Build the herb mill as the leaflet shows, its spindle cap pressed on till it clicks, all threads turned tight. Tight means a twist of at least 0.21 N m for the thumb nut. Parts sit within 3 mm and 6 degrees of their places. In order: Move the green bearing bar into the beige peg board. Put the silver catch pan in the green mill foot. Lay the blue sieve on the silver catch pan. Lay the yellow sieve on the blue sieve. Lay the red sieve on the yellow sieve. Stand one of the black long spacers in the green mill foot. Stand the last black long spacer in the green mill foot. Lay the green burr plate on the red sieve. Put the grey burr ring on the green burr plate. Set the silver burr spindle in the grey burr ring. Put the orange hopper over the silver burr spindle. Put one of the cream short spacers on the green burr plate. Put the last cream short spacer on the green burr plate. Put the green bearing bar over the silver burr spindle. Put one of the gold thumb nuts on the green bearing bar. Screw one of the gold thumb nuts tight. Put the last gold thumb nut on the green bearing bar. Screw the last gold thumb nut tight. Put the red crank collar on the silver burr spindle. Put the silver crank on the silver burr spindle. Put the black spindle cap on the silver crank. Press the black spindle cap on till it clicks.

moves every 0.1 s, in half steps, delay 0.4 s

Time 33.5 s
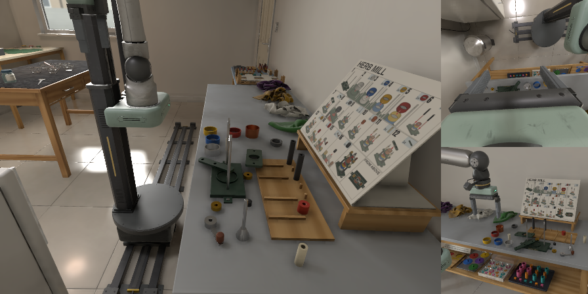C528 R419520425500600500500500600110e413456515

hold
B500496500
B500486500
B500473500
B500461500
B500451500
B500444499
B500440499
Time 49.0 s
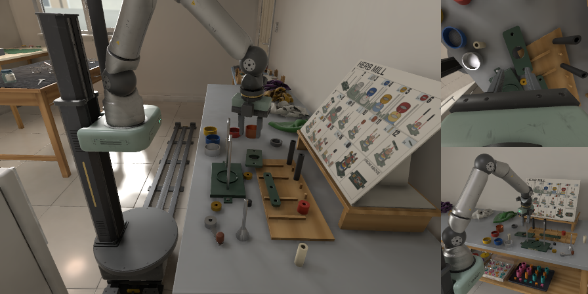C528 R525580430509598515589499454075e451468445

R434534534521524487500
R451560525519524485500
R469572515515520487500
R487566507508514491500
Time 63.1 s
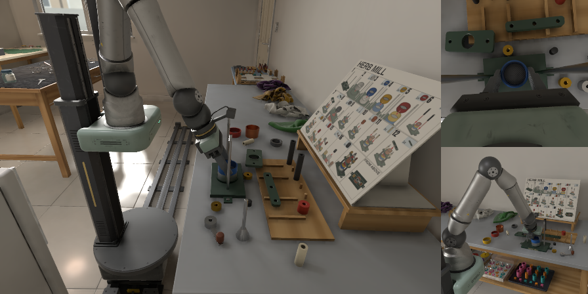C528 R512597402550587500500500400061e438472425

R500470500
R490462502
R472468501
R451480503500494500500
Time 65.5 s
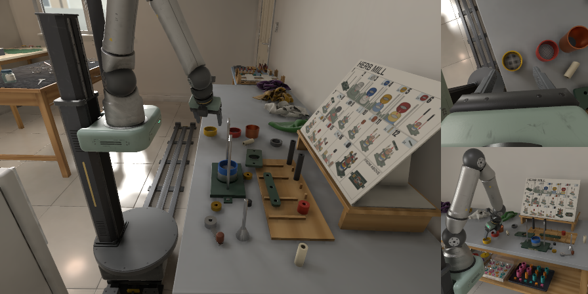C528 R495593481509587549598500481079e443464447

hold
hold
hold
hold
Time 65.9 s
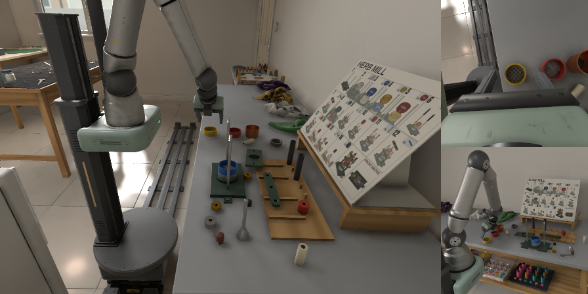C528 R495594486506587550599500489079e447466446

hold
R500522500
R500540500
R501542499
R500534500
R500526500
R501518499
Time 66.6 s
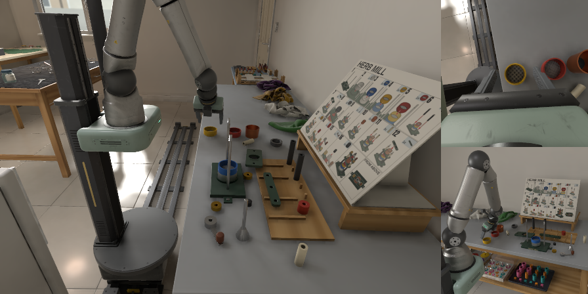C528 R495598486506586550599500489079e451469442

R500510500
R500504500500500500470
R500502500
hold
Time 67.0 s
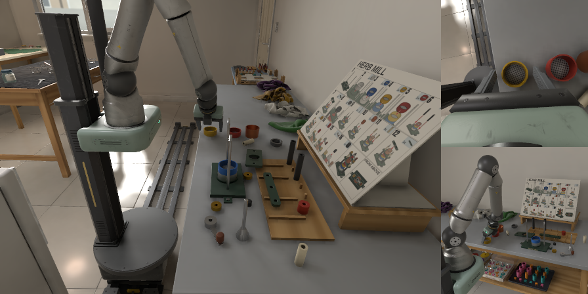C528 R495605486506586550599500489079e456473438

hold
R501498499
R498486490500504500491
R498474476500512500500
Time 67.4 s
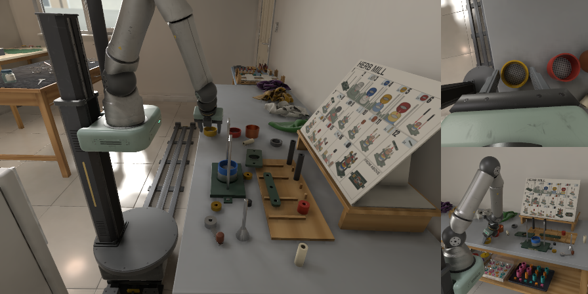C528 R495606486506586550599500489056e456474437

R496470446500526500500
R494472417500540500500
R492474401500548500500
R493476397500550500500
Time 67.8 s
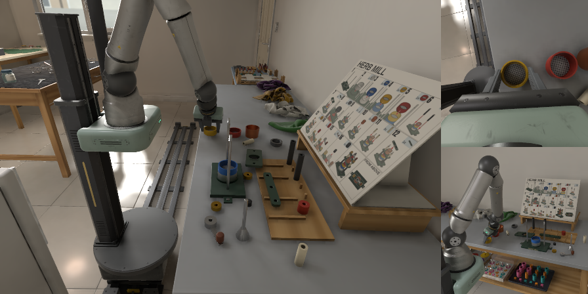C528 R495603483508586550599500484056e452471438

R493478394499550501500
R492480393499550501500e451486503
R493480394500550500500e456490502
R493480391500550500500
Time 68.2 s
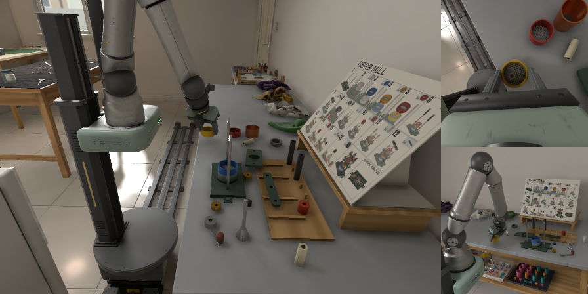C528 R494597463524586544588500452056e438465438

R493480394500550500500
R495480393500550500500
R500480392500550500500
R507482394499550501500
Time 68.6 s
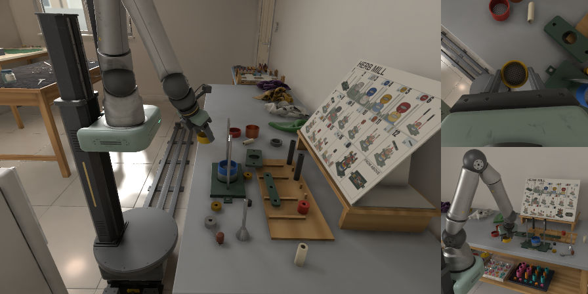C528 R492592439539587532563500422056e428463439

R525482402499548501500
R546484417499544499500
R567490445499536499500
R579498473500526500500
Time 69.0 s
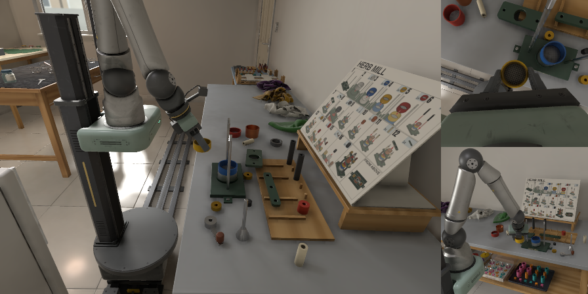C528 R492588415548587515529501404056e426462440

R569510491499514501500
R547518497
R524514501499500499500
hold
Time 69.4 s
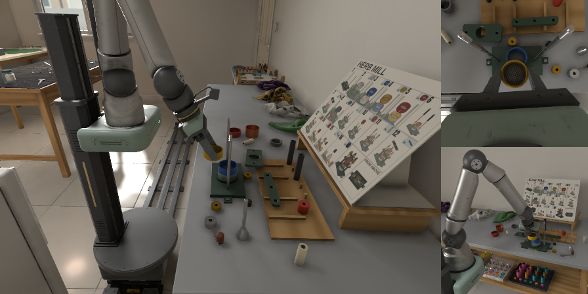C528 R505585402550587501501501400056e432464437

hold
hold
hold
hold
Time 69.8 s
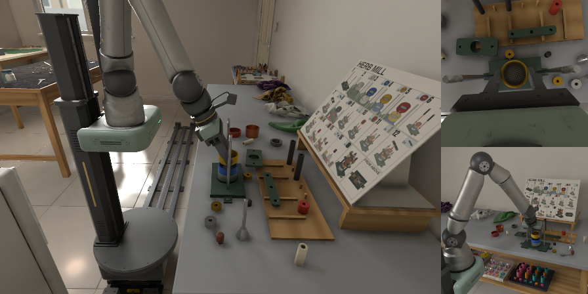C528 R512588402550587500499500400056e436467434

hold
R500504500
R500510500
R500512500e495506482
R500512500
R500512500
R500510500
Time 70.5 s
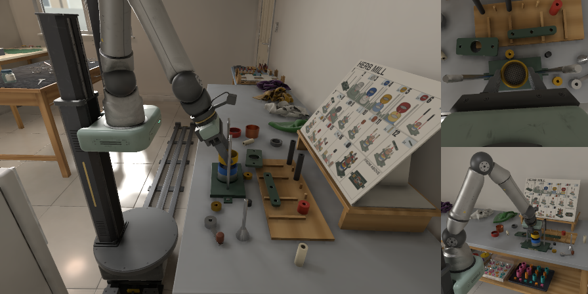C528 R512589402550587500500500400056e436467433

R500508500
R499508501
R500506500
hold
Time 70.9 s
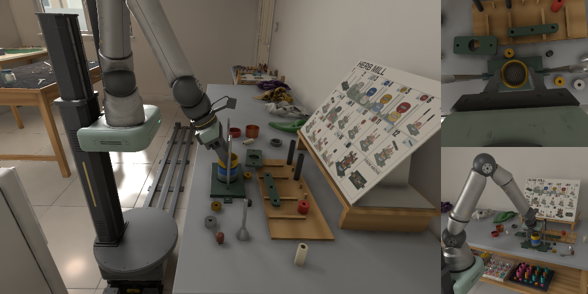C528 R512591402550587500499500400056e436468430

R500502500
hold
R500502500500500500510
hold
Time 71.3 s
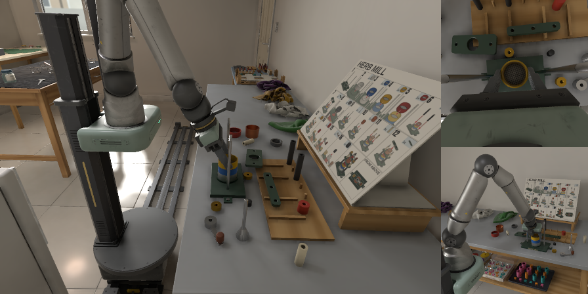C528 R512593402550587500500500400056e436469429

R500498500
R500478500
R496462499
R477462501
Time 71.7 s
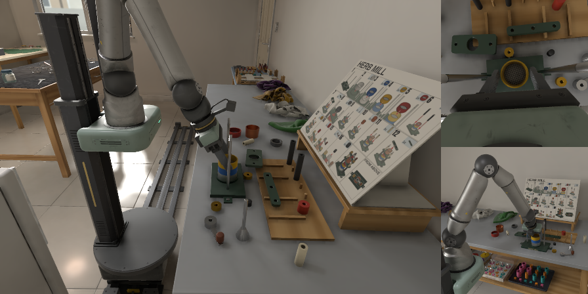C528 R512593402550587500500500400066e436469429

R456474502
R439488508500496500500
R433498521500490500500
R447504546500486500500
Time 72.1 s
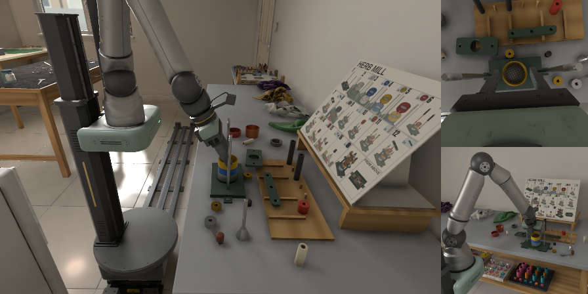C528 R510587402550587500499500400066e434465435

R475506573501484501500
R501508589501482501500
R519510599500480500500
R531510601500478500500
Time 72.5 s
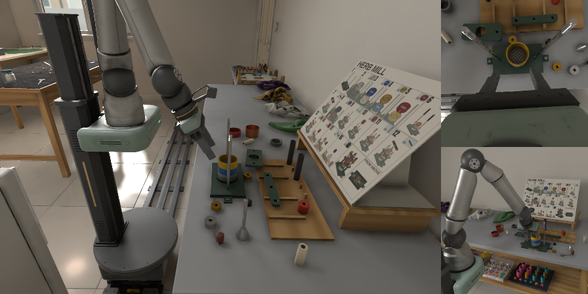C528 R497585407550586503506500400066e426462440

R538508600500478500514
R539508598500480500500
R539508598500480500500e523506497
R539508598501478501500e525510491
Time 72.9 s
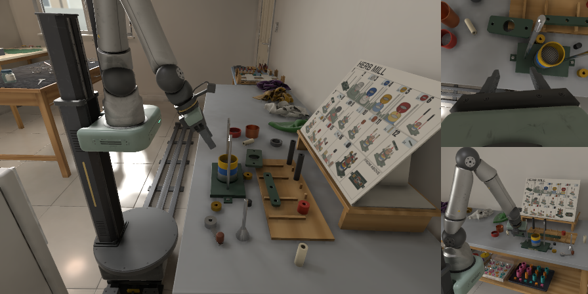C528 R500587428549587510521500402066e428460445

R539508598503478500500e532510492
R539508598501480499500e541512495
R538508597500480500500e547514497
R538510597500478500500e552516503
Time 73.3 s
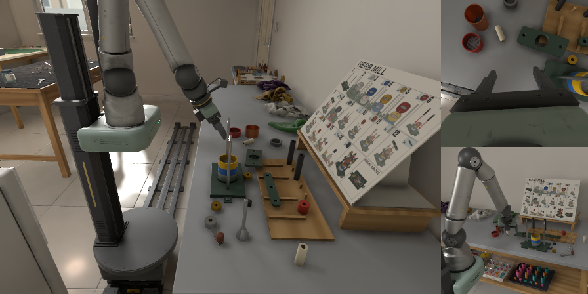C528 R508589450546587518536500407080e433462445

R538514594501480499500e555518506
R530516573501484499500e551522496
R520518549500490500500e541524483
R510510524e522516485
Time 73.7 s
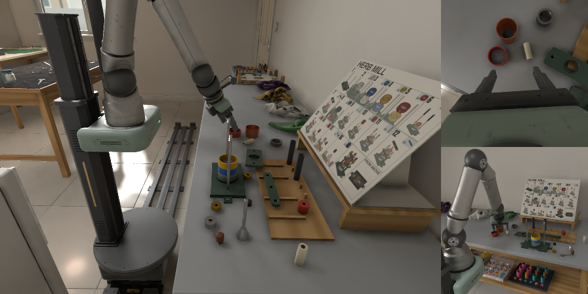C528 R517591472543587525551500414080e443465445

R503502508500498500500e507506493
Re500500497
hold
hold
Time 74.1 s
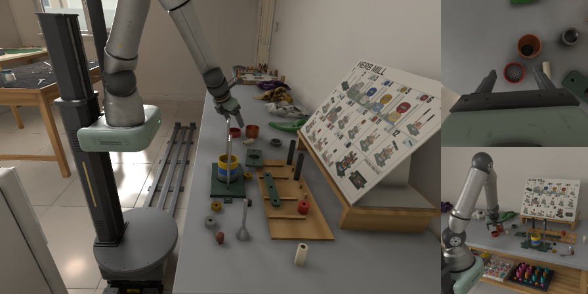C528 R522595484541587529558500418080e452469444

hold
hold
R499522499e516532446
R501542499e530562402
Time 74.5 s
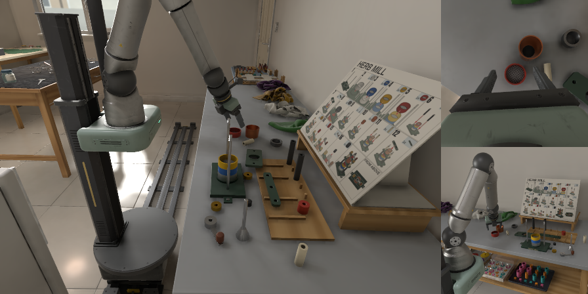C528 R522594484541587529558500419080e452469443

R503540497e529566412
R500532503
R499524501
R501518499
R500510500
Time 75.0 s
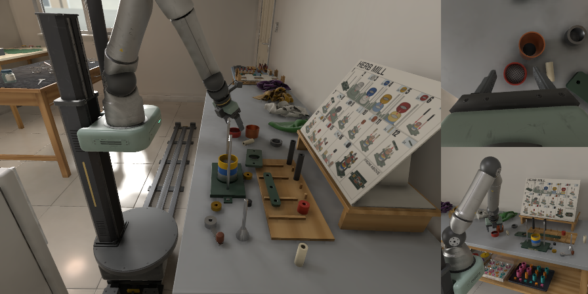C528 R522600484540587529558500419080e457479428

R500506500
hold
hold
R500500500500500500470
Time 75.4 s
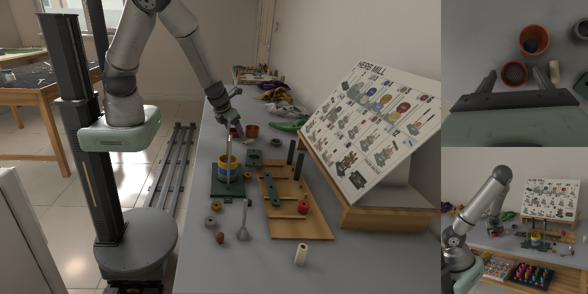C528 R522605484541587529558500419080e460485422

hold
hold
hold
R499498499
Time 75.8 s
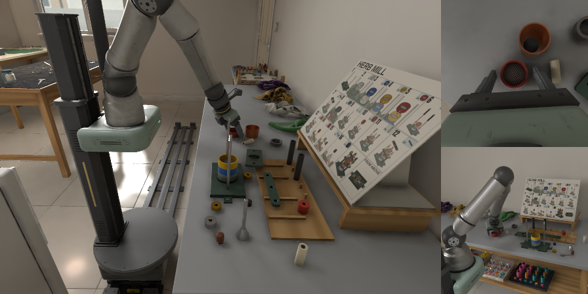C528 R522606484541587529558500419080e460486422

R497486492500502500492
R493474482500504500500
R482468455500510500500
R471470429500516500500
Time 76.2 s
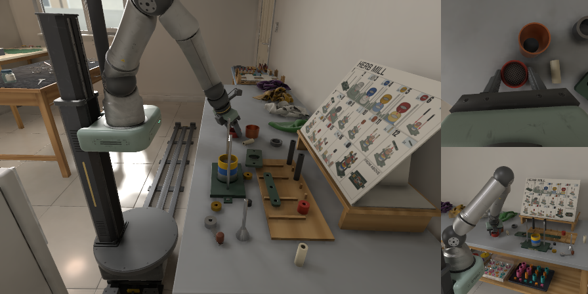C528 R522605484541587529558500419056e460485422

R465470415500518500500
R464472410500518500500
R464476407500520500500
R462478406500520500500
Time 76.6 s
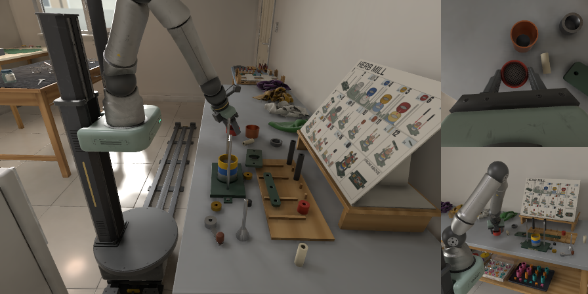C528 R518599474543587526552500415056e449477425

R464476407500520500500
R464476407500520500500
R462478406500520500500
R464478407499520501500
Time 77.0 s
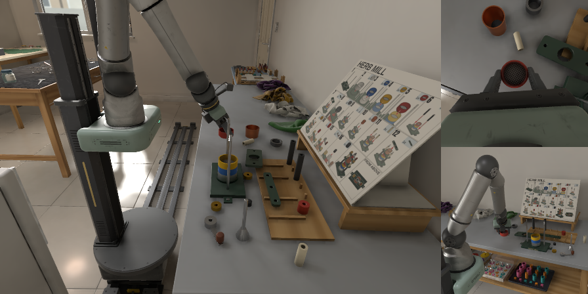C528 R510593454546586519539500408056e433468430

R465476406499520501500
R468476406500520500500
R474476403500520500500
R482476406500518500500
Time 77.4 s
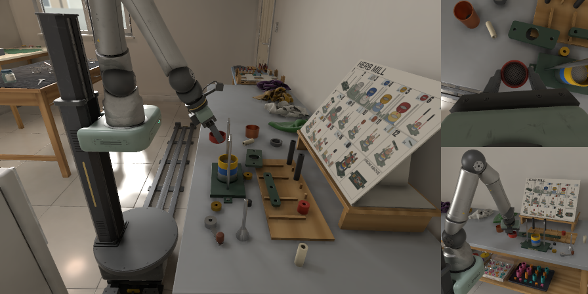C528 R501588433549586512524500403056e425462439

R504480418500516500500
R527484434499516501500
R556492459499512501500
R570500481500508500500
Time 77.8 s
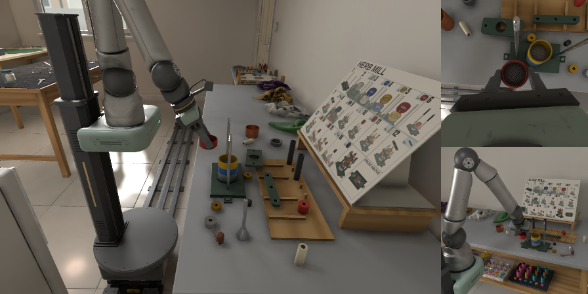C528 R496582412550586505510500400056e422460443

R562510493
R541518498499502499500
R520514500
hold
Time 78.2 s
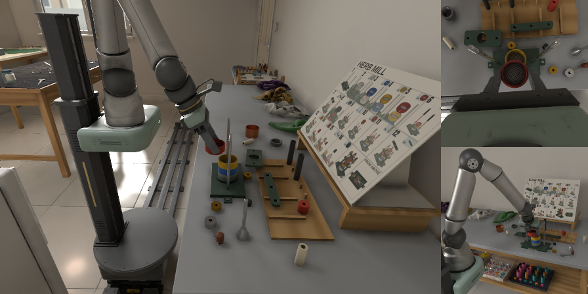C528 R506581402550587501501501400056e428463438

hold
hold
hold
hold
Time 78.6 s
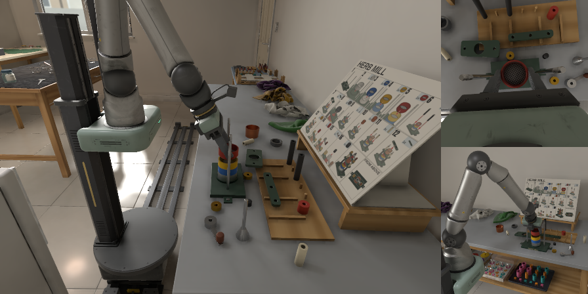C528 R512583402550587500500500400056e432465435

hold
R500504500
R500508500
R500512500
R500512500
R500512500
R500510500
R500510500
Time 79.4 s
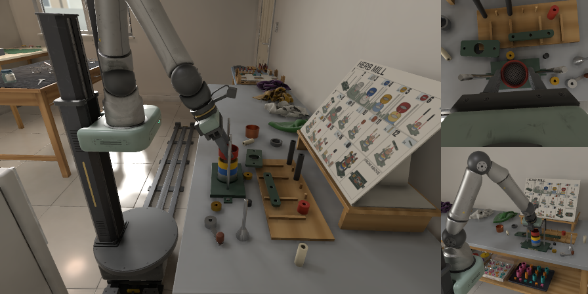C528 R512584402550587500500500400056e432466434

R500508500
R500506500
hold
hold
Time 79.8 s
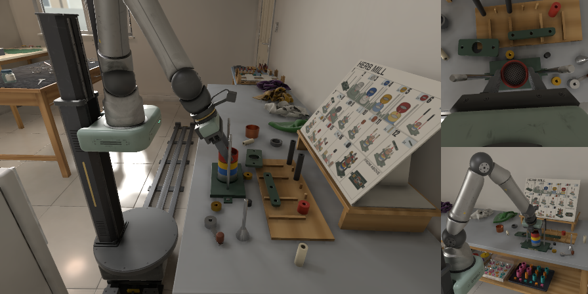C528 R512587402550586500500500400056e433467431

R499502501500500500510
hold
hold
hold
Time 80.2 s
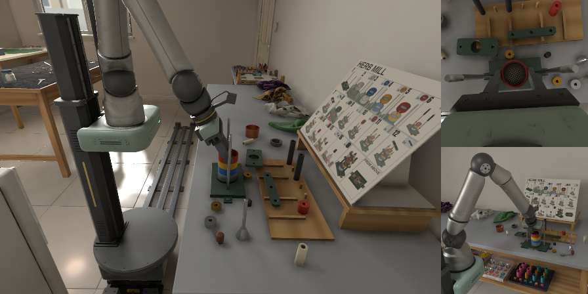C528 R512588402550586500500500400056e433467431

R500488500
R500470500
R506454500
R511446500
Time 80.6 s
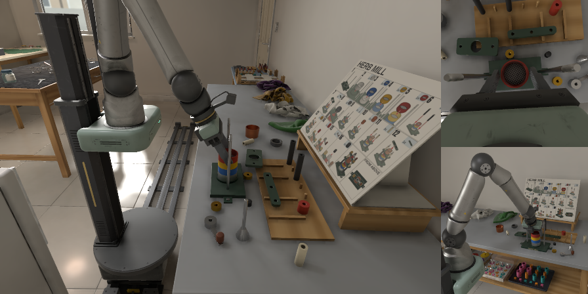C528 R512588402550586500500500400066e432467431

R525452499
R541468500
R559484499500496500500e527510492
R574494501500490500500e538520478
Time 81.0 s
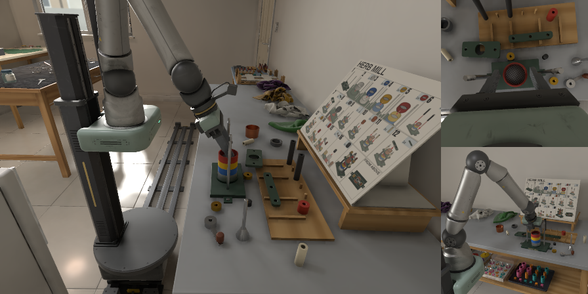C528 R513579402550586500500500400066e432463439

R585500501500486500500e550526471
R595502502500480500500e559534468
R598504502500478500474e561540467
R599506503500478500500
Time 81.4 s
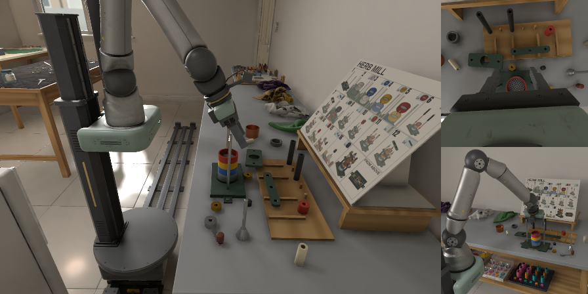C528 R525574402550587502503500400066e438465439

R596506503500476500500
R596508503501476499500
R582514504500482497500
R557520502499488499500
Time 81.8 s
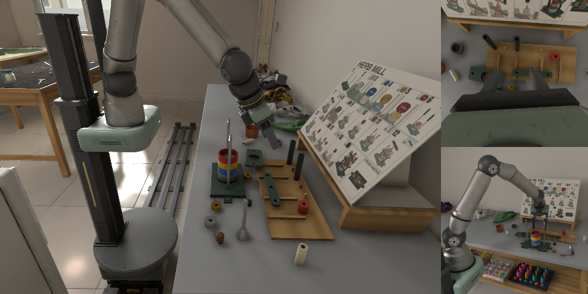C528 R547575402549587510519500402040e452474432

R533516501499492499500
hold
hold
hold
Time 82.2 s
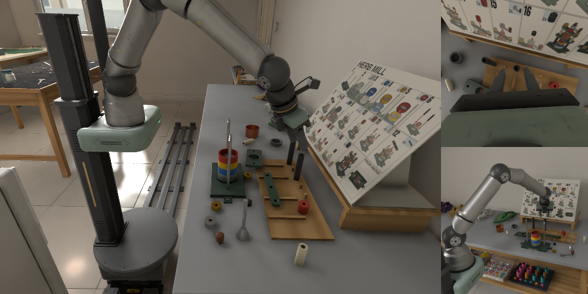C528 R564578403547587517533500406040e464485427

hold
hold
R500500500
hold
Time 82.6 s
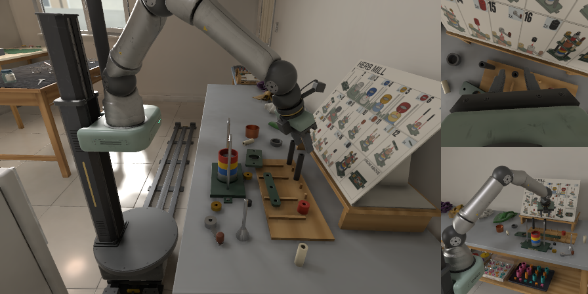C528 R566579403547587517535500406040e465486427

hold
R500520500
R500540500
R501544499
R500534500
R500526500
R500516500
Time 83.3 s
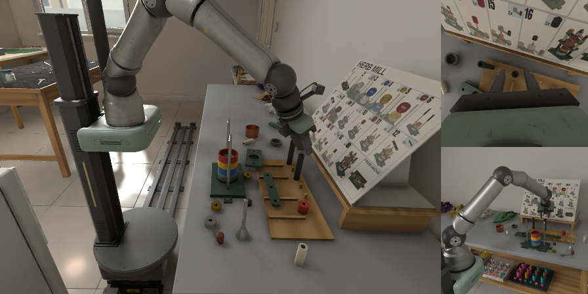C528 R566583403547587517535500406040e467488426

R500508500
R500504500
hold
R500502500500500500469
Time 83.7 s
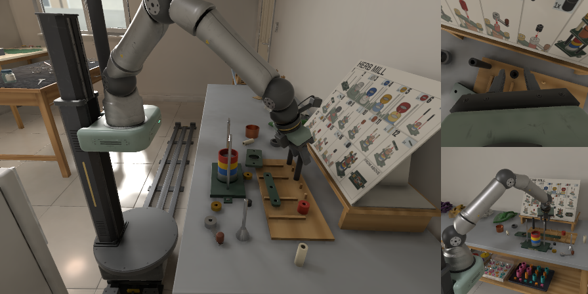C528 R566589403547587517535500406040e468490424

hold
hold
hold
R500496500
